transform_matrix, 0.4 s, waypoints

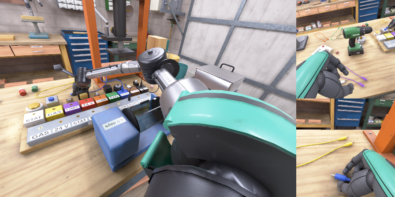R 700 -405 15, 41 26 -88, 58 -81 4, 9, tips 16 30 124, 15 65 125, 6 44 74, -10 40 66, -21 39 60. L 421 298 282, -14 -45 -88, -95 30 0, 11, tips 15 -29 124, 15 -65 125, 6 -43 74, -10 -40 66, -22 -39 60. Base. Head -62 31. Camera 95 -79 416, 33 -75 -57, -88 -47 11
right matrix: 0.701 0.584 0.409 0.700 0.526 -0.811 0.257 -0.405 0.482 0.035 -0.876 0.015; gripper: 0.009; thumb: 0.016 0.030 0.124; index: 0.015 0.065 0.125; middle: 0.006 0.044 0.074; ring: -0.010 0.040 0.066; little: -0.021 0.039 0.060
left matrix: -0.264 -0.954 -0.145 0.421 -0.843 0.301 -0.446 0.298 0.469 0.004 -0.883 0.282; gripper: 0.011; thumb: 0.015 -0.029 0.124; index: 0.015 -0.065 0.125; middle: 0.006 -0.043 0.074; ring: -0.010 -0.040 0.066; little: -0.022 -0.039 0.060
base: 0.000 0.000 0.000
head: -1.084 0.548

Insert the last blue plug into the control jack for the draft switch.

right matrix: 0.703 0.584 0.406 0.701 0.526 -0.811 0.256 -0.406 0.479 0.034 -0.877 0.010; gripper: 0.005; thumb: 0.015 0.033 0.124; index: 0.015 0.061 0.125; middle: 0.006 0.043 0.075
left matrix: -0.263 -0.954 -0.146 0.422 -0.843 0.301 -0.446 0.297 0.469 0.005 -0.883 0.282; thumb: 0.015 -0.028 0.125; little: -0.021 -0.039 0.060
